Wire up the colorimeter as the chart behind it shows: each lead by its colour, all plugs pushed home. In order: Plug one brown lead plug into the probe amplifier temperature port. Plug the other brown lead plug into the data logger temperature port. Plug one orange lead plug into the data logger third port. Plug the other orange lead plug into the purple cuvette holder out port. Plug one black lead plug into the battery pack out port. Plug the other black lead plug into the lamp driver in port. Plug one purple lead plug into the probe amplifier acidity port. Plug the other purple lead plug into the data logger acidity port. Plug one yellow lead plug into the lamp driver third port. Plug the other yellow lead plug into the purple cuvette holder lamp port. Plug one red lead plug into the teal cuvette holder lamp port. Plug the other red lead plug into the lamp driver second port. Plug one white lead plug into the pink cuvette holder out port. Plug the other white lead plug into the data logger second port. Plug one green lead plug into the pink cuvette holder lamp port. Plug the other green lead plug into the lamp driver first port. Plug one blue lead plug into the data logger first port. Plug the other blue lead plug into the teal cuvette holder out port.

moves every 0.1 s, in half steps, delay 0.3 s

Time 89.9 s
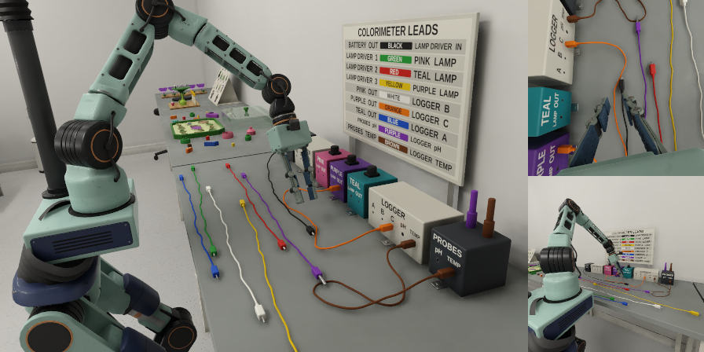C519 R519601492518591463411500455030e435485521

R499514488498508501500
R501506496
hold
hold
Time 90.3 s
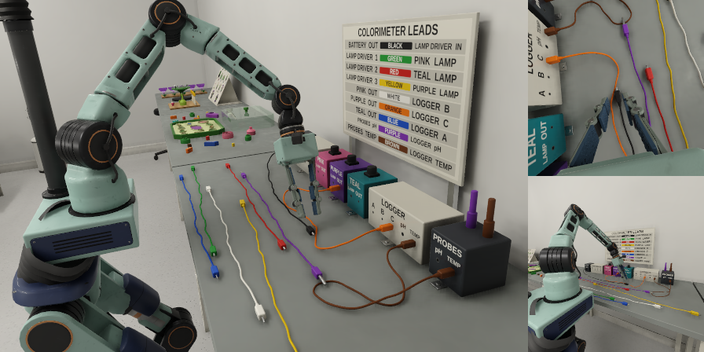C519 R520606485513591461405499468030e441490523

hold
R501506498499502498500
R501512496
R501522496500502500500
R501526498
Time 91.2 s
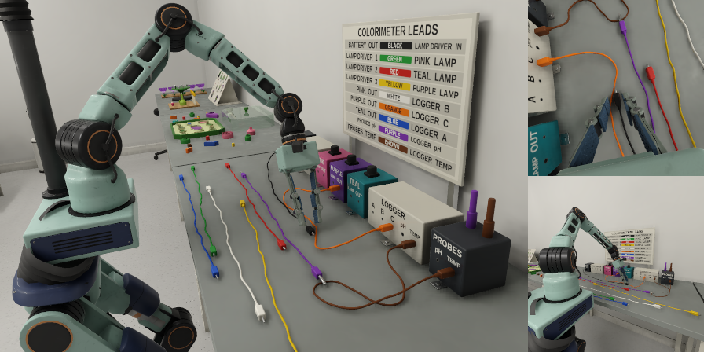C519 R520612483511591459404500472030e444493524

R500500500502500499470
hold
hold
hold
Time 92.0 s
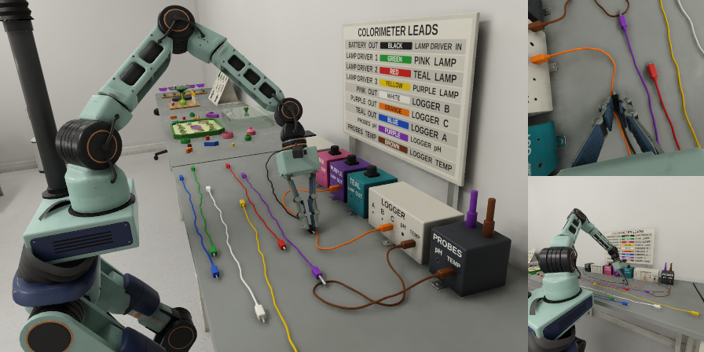C519 R520614483512591460404500472013e445494524

R500490500
R500478500
R497464503
R495452510500496500500
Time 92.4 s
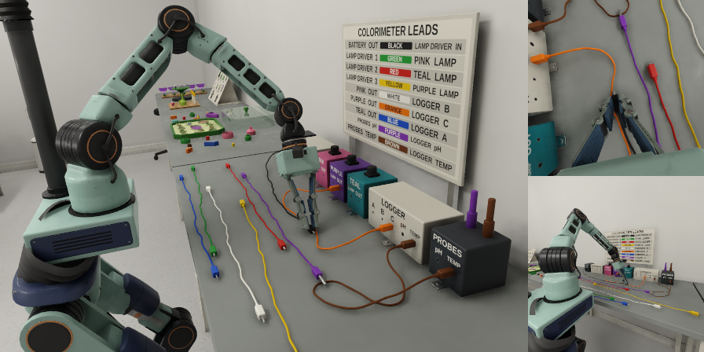C519 R520614483512591460404500472013e445494524

R485452527498490501500
R476462545498482501500
R466478568498474501500
R460492583500468500500
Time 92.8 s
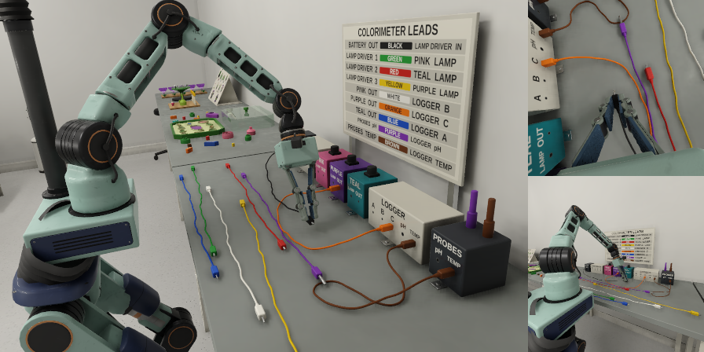C519 R519607485512591461404500471013e441490522

R456498592500464500500
R454500593501464502500
R454500591501466502500
R454502593501464502500
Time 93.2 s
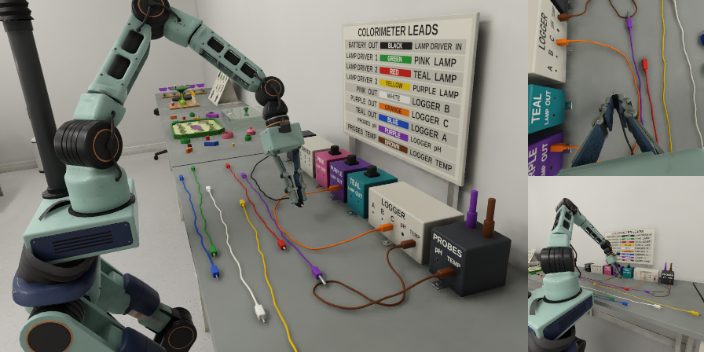C519 R512601498520591463412500453013e429484523

R463500594500464500500
R471498594500466500500
R485496598500466500500
R496496601502466501500
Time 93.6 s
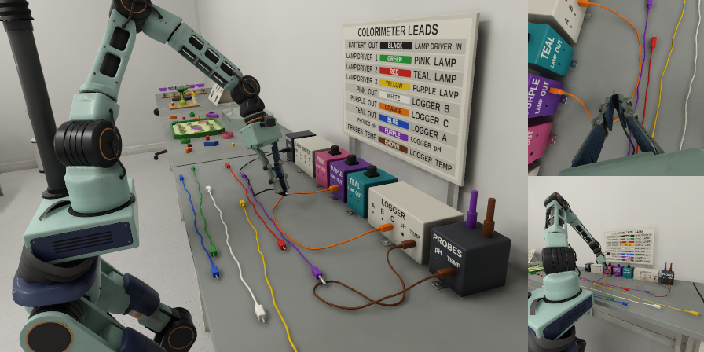C519 R502601518529591470428500431013e417480524

R508496604502466501500
R514494604502466499500
R514494604500466500500
R514492604500466500500
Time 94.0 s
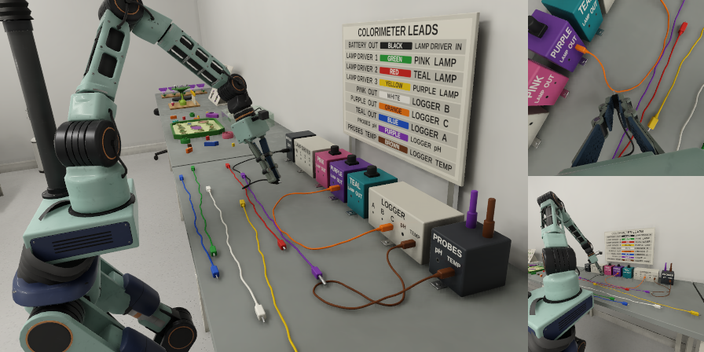C519 R498600537535591477445500416013e412481526

R514492604502466499500
R514494604502464499500
R514494604502464499500
R514494604502466499500
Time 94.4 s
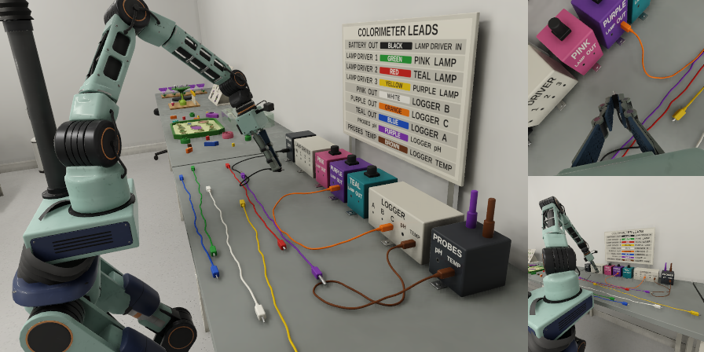C519 R501599563540591487472499404013e414484531

R513494600502468499500
R514496596502468499500
R514504583502472499500
R513512567502478501500
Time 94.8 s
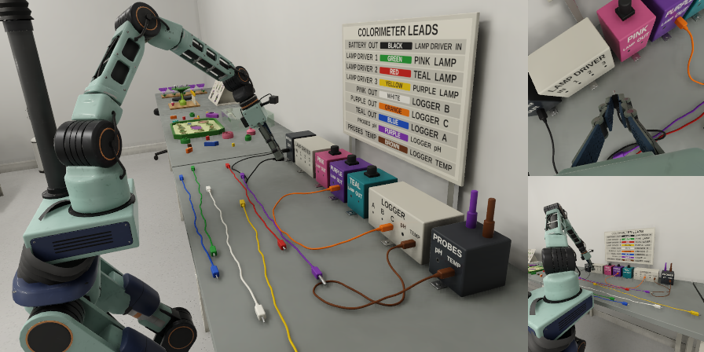C519 R503598583541591497495499400013e419490535

R513518550502484499500
R511522538502488499500
R508524529500490500500
R509520522500492500500
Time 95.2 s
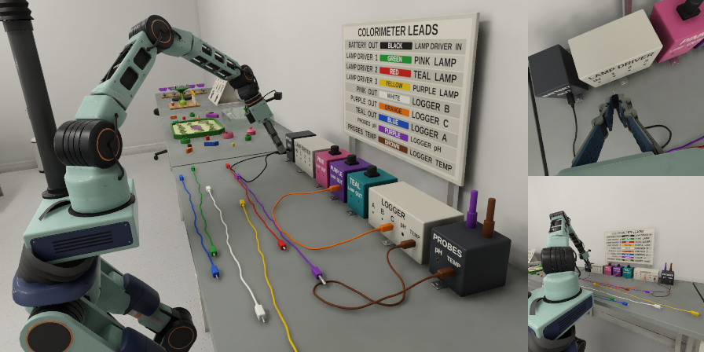C519 R506599605540591507518500402013e426498539

R507514517
R505510509502498499500
R501504504
hold
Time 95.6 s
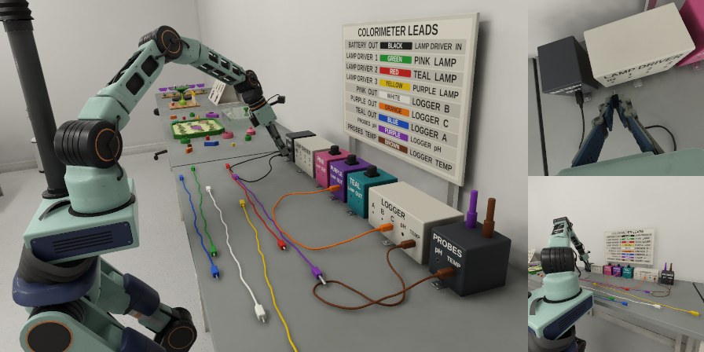C519 R509603612539591511526500403013e430504542

hold
hold
hold
hold
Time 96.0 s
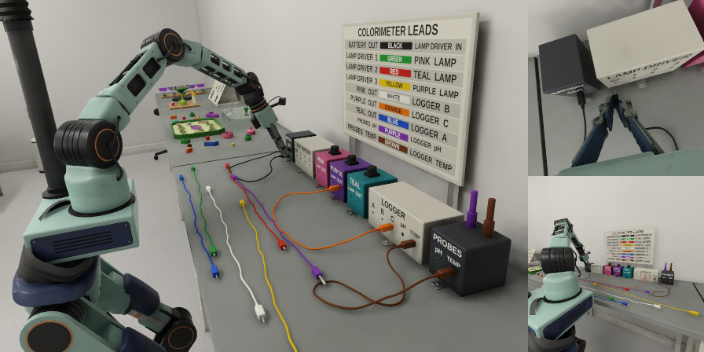C519 R509605613539591512527501404013e430505543

R505502496
R511502495
R517504493
R519504494
R520502498
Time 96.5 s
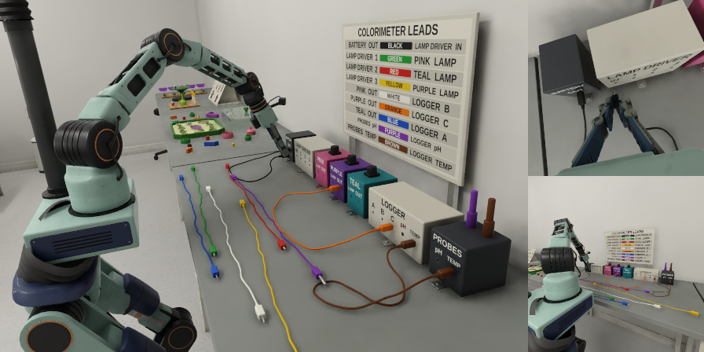C519 R510605613540591512527501404013e430505543

R518500503
R514500504
R514500504
hold
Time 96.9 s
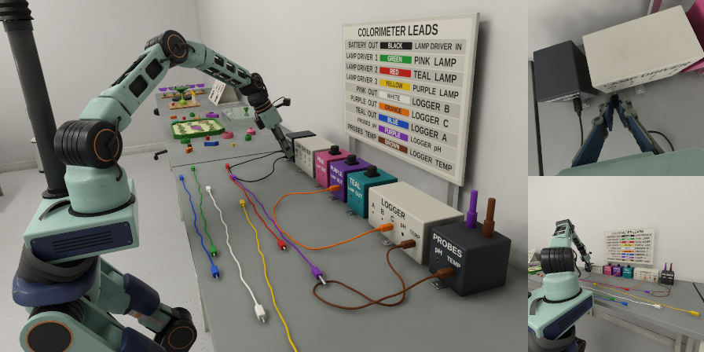C519 R514605612539591512527501404013e433507542

hold
hold
R511498503
R514498504
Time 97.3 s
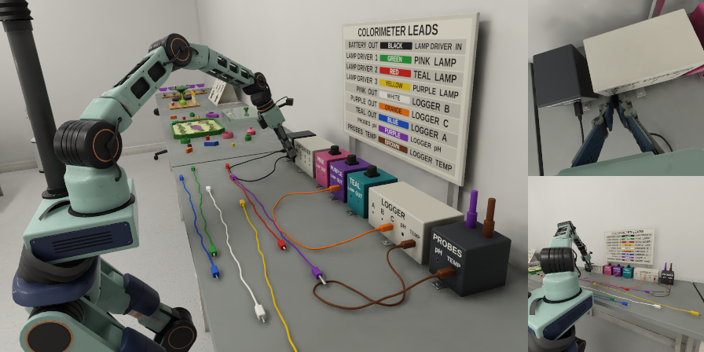C519 R515605613539592511527501404013e435509542

R520498505
R525500507
R527500507
R525498507
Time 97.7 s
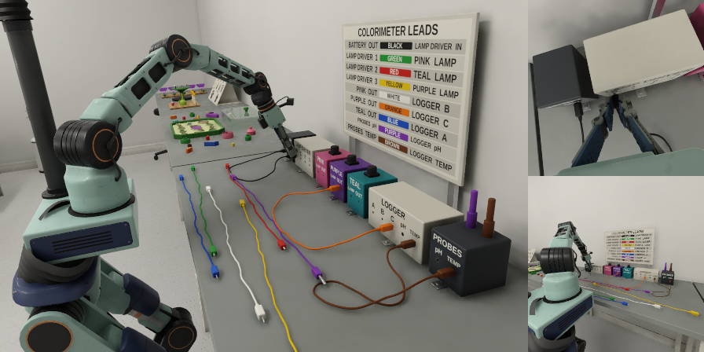C519 R516605613538592511527500404013e436510543

hold
hold
R511498503
R500498500
